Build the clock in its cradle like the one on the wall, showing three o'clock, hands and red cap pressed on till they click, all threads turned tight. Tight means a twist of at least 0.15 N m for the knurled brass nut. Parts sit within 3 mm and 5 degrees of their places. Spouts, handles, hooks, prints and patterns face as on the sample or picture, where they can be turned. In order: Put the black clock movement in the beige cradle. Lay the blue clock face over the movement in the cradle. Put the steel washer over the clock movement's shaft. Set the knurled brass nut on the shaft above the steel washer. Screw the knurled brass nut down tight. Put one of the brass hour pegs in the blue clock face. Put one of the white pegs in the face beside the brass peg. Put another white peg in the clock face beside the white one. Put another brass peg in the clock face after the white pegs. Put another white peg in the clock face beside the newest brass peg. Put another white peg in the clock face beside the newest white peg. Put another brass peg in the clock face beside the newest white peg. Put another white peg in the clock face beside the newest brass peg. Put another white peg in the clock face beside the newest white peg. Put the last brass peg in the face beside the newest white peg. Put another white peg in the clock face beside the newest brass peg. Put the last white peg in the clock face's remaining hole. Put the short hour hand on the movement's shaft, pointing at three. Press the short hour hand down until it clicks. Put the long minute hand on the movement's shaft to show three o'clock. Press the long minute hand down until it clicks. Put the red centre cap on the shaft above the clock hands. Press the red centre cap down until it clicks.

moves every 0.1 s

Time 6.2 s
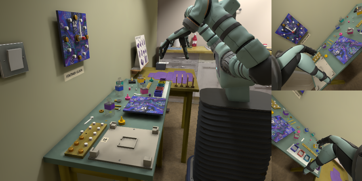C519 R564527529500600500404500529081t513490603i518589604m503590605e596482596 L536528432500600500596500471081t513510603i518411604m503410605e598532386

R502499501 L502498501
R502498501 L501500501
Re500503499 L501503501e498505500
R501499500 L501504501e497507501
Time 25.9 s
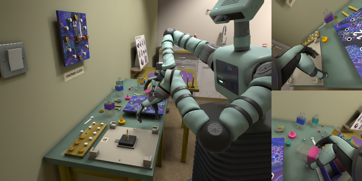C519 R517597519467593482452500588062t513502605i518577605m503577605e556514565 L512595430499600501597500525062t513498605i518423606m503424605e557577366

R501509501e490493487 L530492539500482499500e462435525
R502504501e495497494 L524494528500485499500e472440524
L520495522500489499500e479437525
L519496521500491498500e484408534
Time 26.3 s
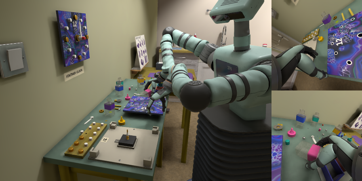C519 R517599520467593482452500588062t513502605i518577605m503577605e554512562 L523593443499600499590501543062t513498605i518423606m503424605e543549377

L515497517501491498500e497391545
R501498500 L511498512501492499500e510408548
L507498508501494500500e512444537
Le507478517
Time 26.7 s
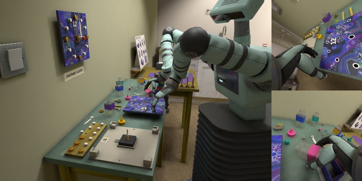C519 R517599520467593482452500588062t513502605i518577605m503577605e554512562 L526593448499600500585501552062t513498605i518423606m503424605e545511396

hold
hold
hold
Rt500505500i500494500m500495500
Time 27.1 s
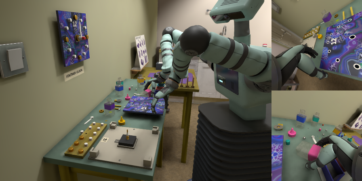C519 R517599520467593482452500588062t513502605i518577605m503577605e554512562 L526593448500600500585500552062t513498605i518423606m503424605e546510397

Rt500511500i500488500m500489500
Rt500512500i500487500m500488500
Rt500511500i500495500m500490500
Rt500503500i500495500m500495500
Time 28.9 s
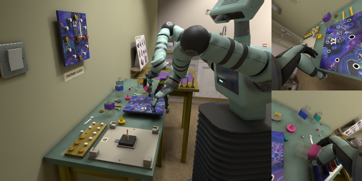C519 R516593519503600500454501589035t513515605i518562605m503563605e550504551 L526593448500600500585500552062t513498605i518423606m503424605e545510397

R495496496508501485500t500510498
R495496495508501484500
R495497495508501485500t500511498
R496497496508500485500t501513498
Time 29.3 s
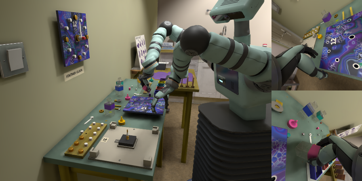C519 R514592517527596512456501590036t513514604i517562605m503562605e545504540 L526593448500600500585500552062t513498605i518423606m503424605e545510397

R496497496508500485500
R495498496508501485500i500493499
R496498496508501484500
R496499496508501484500t500513498
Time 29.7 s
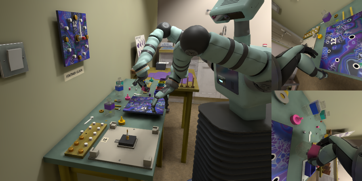C519 R512591516549584523457501590035t513514604i518562606m503563605e540506528 L526593448500600500585500552062t513498605i518423606m503424605e546510397

R496500496508501485500e489516473
R497501497507500486500t500512498e489519477
R498503498506500487500e491520480
R500503499505501491500
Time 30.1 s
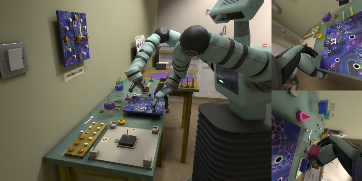C519 R511592515567568530459500591035t513514604i518562606m503563605e536512517 L526593448500600500585500552062t513498605i518423606m503424605e546510397

R501503499503500494500t500511499e495514491
hold
hold
Rt501510498i500494499m500496499
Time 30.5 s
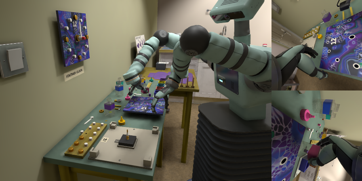C519 R511593515571563532459500591036t512514605i518562606m503563605e535515515 L526593448500600500585500552062t513498605i518423606m503424605e546510397

Rt500508499i500496499m500497499
Rt500506499i500497499
hold
Rt501510498i500494499m500496499
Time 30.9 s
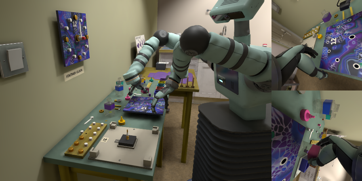C519 R511593515570564532459500591036t512513605i518562605m503563605e535515516 L526593448500600500585500552062t513498605i518423606m503424605e546510397

R502498500501501500500t501513498i500493499
Rt501514498m500495499
R501499500500500500500i500492499
hold
R501500500
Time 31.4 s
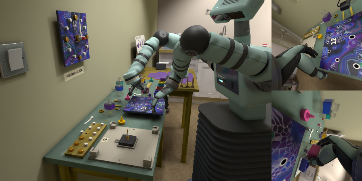C519 R511593515571563532459500591035t513514605i518562605m503563605e534516515 L526593448500600500585500552062t513498605i518423606m503424605e546510397

R501502500t500512498
R501502499t500511498
R502501499i499493499
R502500500t500510499i499494499m501496499
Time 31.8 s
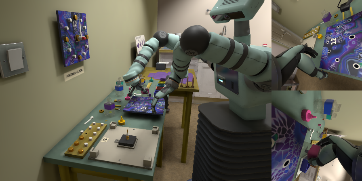C519 R511594515571563532459500591035t513514604i518562605m503562605e534516515 L526593448500600500585500552062t513498605i518423606m503424605e546510397

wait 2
Rt500505499i500497499m500498499
Rt500501500i501500500m499500500
Rt500499500i500501500m499501500
Rt500499500i500502500m500502500
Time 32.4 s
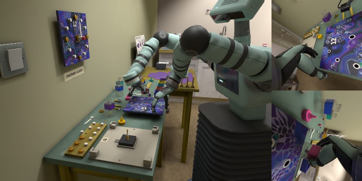C519 R511594515571563532459500591039t512512605i517563605m503564605e534517515 L526593448500600500585500552062t513498605i518423606m503424605e546510397

Rt500498500i500503500m500503500
Rt501497500i500503500m500503500
Rt501492500i500509500m500509500
Rt500490500i500512500m500511500
Rt500493500i500510500
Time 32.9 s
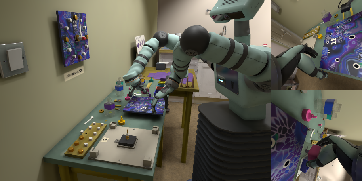C519 R511594515571563532459500591057t513504605i517574605m503573605e534517515 L526593448500600500585500552062t513498605i518423606m503424605e546510397

R500498499
R497494498499498500500
R494488496498496501500
R488479493496493502500
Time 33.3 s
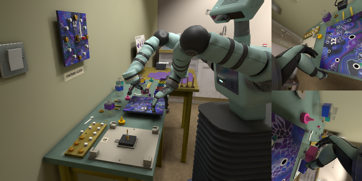C519 R508591514569565533455502589062t513502605i518577605m503576605e535515515 L526593448500600500585500552062t513498605i518423606m503424605e546510397

R482473490493489502500
R482475488490483503500
R485482487487479504500
R489488487486477504500
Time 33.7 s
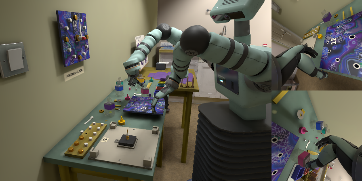C519 R500582509556574539432513573062t513502605i518577605m503576605e538507517 L526593448500600500585500552062t513498605i518423606m503424605e546510397

R492492489486477505500
R494495490486477505500e506497531
R494497490485476505500e506500532
R495499491485477504500e507502532
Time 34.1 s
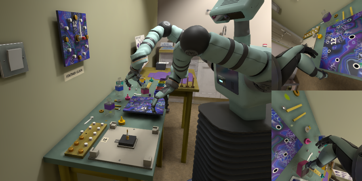C519 R496582504536585538410520540062t513502605i518577605m503576605e541504530 L526593448500600500585500552062t513498605i518423606m503424605e545510397

R496500492486477504500
R498503494486477504500
R499505495485477505500
R500507497485477505500
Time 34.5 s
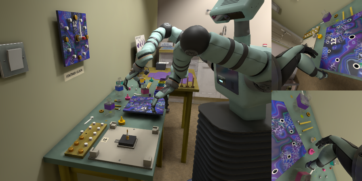C519 R494584501517594528402518501062t513502605i518577605m503576605e545506545 L526593448500600500585500552062t513498605i518423606m503424605e545510397

R501509499485477504500
R502512500486477504500
R503514501486477504500
R503514501487479504500
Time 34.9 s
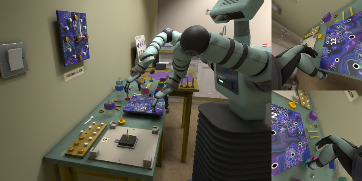C519 R494590500504599511407508464062t513502605i518577605m503576605e551514560 L526593448500600500585500552062t513498605i518423606m503424605e545510397

R503512501489483503500
R503508501492487502500
R502505500494492501500
R501502500497496501500
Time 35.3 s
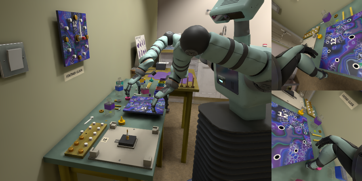C519 R494593501500600500414500448062t513502605i518577605m503576605e555519566 L526593448500600500585500552062t513498605i518423606m503424605e545510397

hold
hold
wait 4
R502499499
hold
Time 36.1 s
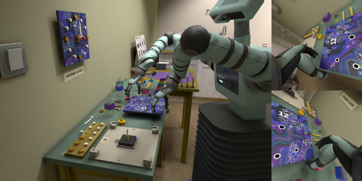C519 R494594501500600500415500448062t513502605i518577605m503576605e555520567 L526593448500600500585500552062t513498605i518423606m503424605e545510397

hold
hold
R501504499 L501505499e499502503
R502509498 L500510500e499502508
R502511498 L500511500e499502508
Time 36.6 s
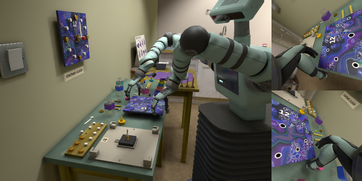C519 R494596500500600500415500448062t513502605i518577605m503576605e555521567 L526596448500600500585500552062t513498605i518423606m503424605e545510399

R502510498 L500510500e499502508
R503506496 L499507503e499502507
R504500493 L498502505e498504507
R505499493 L498499505
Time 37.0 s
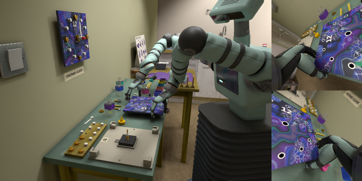C519 R495599499500600500415500448062t513502605i518577605m503576605e553523566 L525600450500600500585500552062t513498605i518423606m503424605e545511403

R505499494 L498498504
R504499495 L499498503
R503498495 L499498503t502499500
Rt503501500i502498500 Lt503493501i501504501m500502500
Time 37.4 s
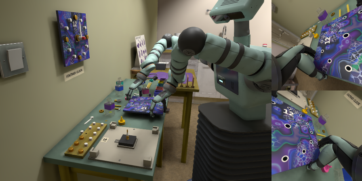C519 R496599497500600500415500448064t509500604i516579605m503576605e553523565 L524599451500600500585500552065t510500604i517422605m503424605e545511404

Rt504503500m500499500 Lt504484501i501511501m500505500
Rt504512501i501492501m500496500 Lt505475499i501517500m500508499
Rt504520501i501487501m500493500 Lt505475499i501518500m500507499
Rt504517501i501489501m500495500 Lt505480499i501515500
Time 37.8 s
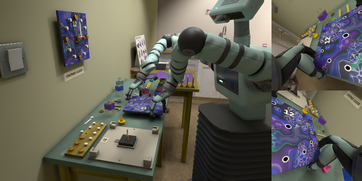C519 R496599497500600500415500448061t508502604i516579605m503573605e553523565 L524599451500600500585500553055t508494605i516423605m503430605e545511404

R503494497t505510501i502491501m500499500 L500494501t507489500i501511500m500499500
R504489496500501500500t506505501i502493501m500502500 L499489499500502500500t507495500i501508500m500497500
R507484493500505500500t506503501i502494501m500503500 L496483492500506500500t507497500i501506500m500496500
R511480488500510500500t506502501i502495501m500503500 L492480483500510501500t507498500i501505500
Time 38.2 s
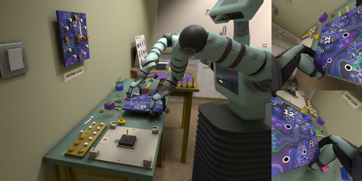C519 R497596497500600500413500451061t508502605i516580605m503572605e554521566 L524596449501600500587500549057t508495604i516423605m503429605e546509400

R516479483500514500500t506505501i501493501m500501500 L488479475501515501500t507498501i501504501m500497501
R519479479500518500500t507512501i501489501m500498500 L485479470501519500500t507498501i501503501
R521480476500520500500t507523499i501483500m500494499 L483480469500520500500t506498501i501502501
R521480475500520500500t508535495i501475498m500491498e486483475 L483480470500520501500m500499500
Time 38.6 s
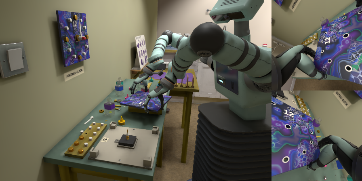C519 R504588490500600500403500476060t508503605i515578605m503572605e551517561 L517588437500600500597500525061t509498604i515423605m503426605e549508378

R521480475500519500500t508532496i501477499m500493499e485482470 L484480473500520501500t506496501i502504500
R522479474500519500500t507522497i502481499 L484480475500520500500t507491500i503507500m500502499
R520481475500517500500t508509500i502488500m500501501 L485482479501518500500t509483500i503512500m500504499
R516484477500514500500t508503500i503491500m500503501 L488484484501515501500t509474499i502518500m500507499
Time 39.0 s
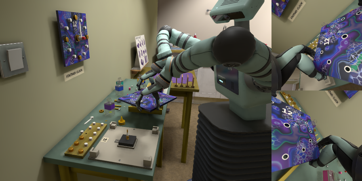C519 R512581480500600500400500504046t507512604i515575605m503566604e546510549 L510581425500600500600500497061t507499604i515422605m503427605e558511358

R511488483500510500500t508501500i503494500 L492488490500511501500t509479500i502515501m500504500
R507492489500506500500t507500500i503495500m501504500 L496492496500507500500t509486501i502512501m500501501
R504495493t507500500i502497500 L499495501t509492501i502509501m500498501
Rt506500500i502498500 Lt509494500i502508500m500497500
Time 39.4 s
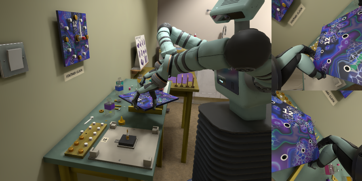C519 R515578475500600501401500515053t508507604i515574605m504571605e544507541 L507578421500600500599500486058t507496604i515422605m503430605e561512353

R501497498t507500500m500502500 L502497504t509496501i502506501
Ri502498500 Lt508496501i502505501m500497500
Rt505500501 Lt507497501i502504501 B500501500
Ri502498501 Li502504500 B503507496
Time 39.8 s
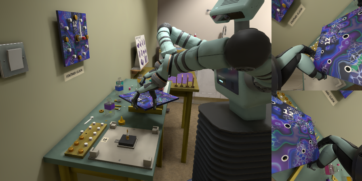C519 R515578475500600501401500515058t509504604i515576605m504572605e544507541 L507578421500600500599500486062t508499604i516422605m503427605e561512353

Lt507495501i502505500 B508519489
L501499499501501500500t508490501i501507501m500501500 B514531482
Li501507501 B519542477
Lt507491501i501506501 B523549473
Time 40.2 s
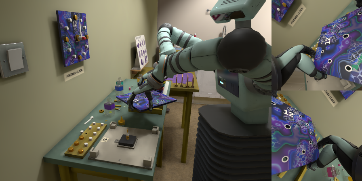C519 R512578469500600500402500520060t509502604i515577605m504572605e543507532 L501577415500600500598500480061t509498605i516422605m503427605e552512343

R500498495500500500500 Li501507500 B525553470
B524552470
Rm500501500 B522548473
Lt507493501i501506501 B519541477
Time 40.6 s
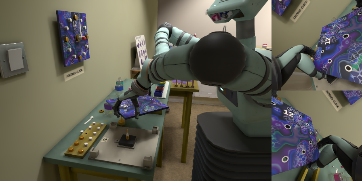C519 R504578455500600501404500529061t509502604i515578605m504572605e541507517 L488578403500600500596500471061t509498605i516422605m503427605e533512328

Lt507495501i501505501m500499500 B515532482
Rt504503500 Lt506496501i501504501 B509519489
R502497502 Lt507494500i501506500
Lt507489500i501509500m500502499
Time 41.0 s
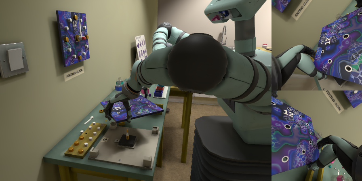C519 R500578450501600501405500532061t509502604i515578605m504573605e540507512 L482578398500600501595500468062t509499605i516422605m503426605e524512323

Lt507481499i501513500m500504499
L502498502t507480499i501514500m500505499
Lt507487500i501510500m500501500
Lt506493501i501507501m500498501
